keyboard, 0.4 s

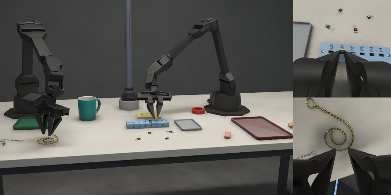R -357 406 1140, -17 98 -13, 88 9 -46, 25. L 38 408 1342, 6 81 -59, -99 -5 -16, 9. Camera 1227, 0 24 97, 100 0 0

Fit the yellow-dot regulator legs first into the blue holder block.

L> f3 k2 e1 x5
